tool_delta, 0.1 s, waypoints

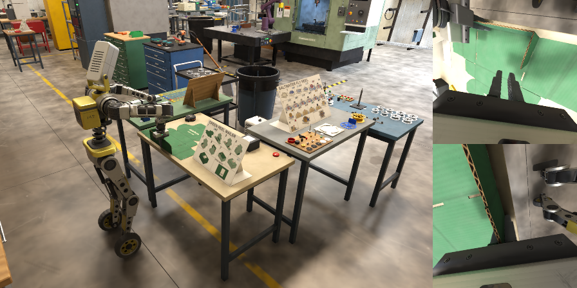R -412 1099 1981, -4 100 5, -77 0 -64, 3. L -443 1001 2157, 32 86 -39, -55 50 67, 14. Base. Camera 1120, 0 48 88, 100 0 0

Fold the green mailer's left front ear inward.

R499501500500499501497 L494496483500500500500 B500500500
